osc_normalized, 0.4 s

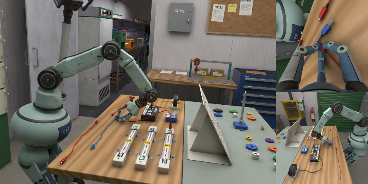R 341 152 14, -74 -4 -67, 67 4 -74, 8, tips 0 -11 146, 12 3 145, -12 3 145. Base. Camera 754 -1245 561, -21 95 -25, 97 23 5

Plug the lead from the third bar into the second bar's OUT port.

[0.000, 0.002, 0.080, 0.007, -0.008, 0.013, 1.00, 0.000, 0.025, -0.014, -0.031, -0.020, -0.025, 0.035, -0.020, -0.025, 0.000, 0.000, 0.000]
